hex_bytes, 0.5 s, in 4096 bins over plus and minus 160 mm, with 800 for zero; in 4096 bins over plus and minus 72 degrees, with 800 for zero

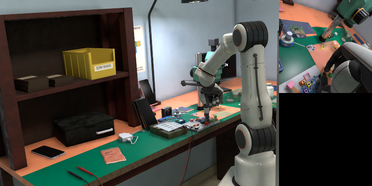R 316 529 1687, 4 100 4, 31 -5 95, 5, tips 25 47 156, 25 83 158, 9 63 99, -14 60 88, -31 57 79. Camera 560, -2 22 97, 100 8 0

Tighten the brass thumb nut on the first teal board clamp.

7FF801800800800800FFF75A8737F48A57A67F5800800800800800800800800800
